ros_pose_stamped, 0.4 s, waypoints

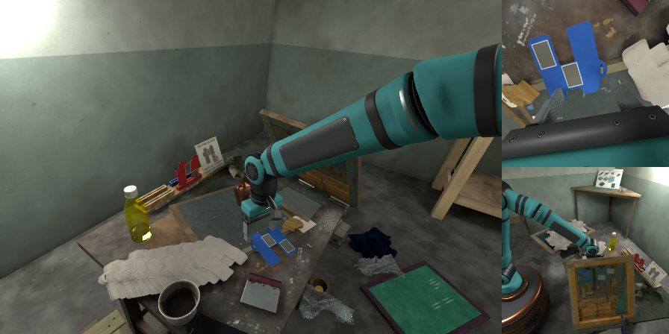R 714 -90 32, -3 1 -100, 21 98 0, 79. Camera 395 325 569, 57 -64 -52, -72 -69 6
pose: {position: {x: 0.7136, y: -0.0904, z: 0.0324}, orientation: {x: -0.108, y: -0.994, z: -0.001, w: 0.017}}
gripper: {position: 0.0788}

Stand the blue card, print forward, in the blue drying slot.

pose: {position: {x: 0.7314, y: -0.1131, z: 0.0302}, orientation: {x: -0.083, y: -0.996, z: -0.003, w: 0.044}}
gripper: {position: 0.1098}
